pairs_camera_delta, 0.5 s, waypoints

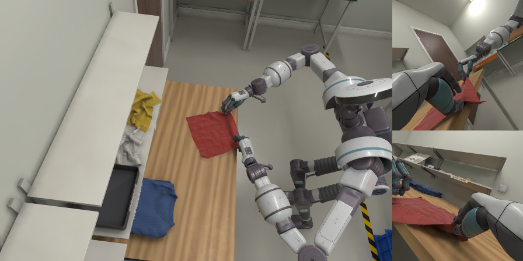R 184 -119 1796, -58 71 39, -70 -19 -69, 0, tips 20 50 154, 33 61 155, 6 62 155. L 243 77 1660, -26 -9 96, 19 97 14, 19, tips 21 -38 153, 30 -78 155, 6 -78 154. Base. Camera 2194, 7 -58 -81

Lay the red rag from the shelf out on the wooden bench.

R: position x=+0 y=+0 z=+0 thumb thumb_x=+4 thumb_y=+28 thumb_z=-11 index index_x=-4 index_y=-17 index_z=-8 middle middle_x=+1 middle_y=-10 middle_z=-5 | L: position x=+2 y=+2 z=-4 grip=+10 thumb thumb_x=+0 thumb_y=+5 thumb_z=+0 index index_x=+0 index_y=-6 index_z=+0 middle middle_x=+0 middle_y=-5 middle_z=+0 | base forward=+0 left=+0 turn_left=+0.0
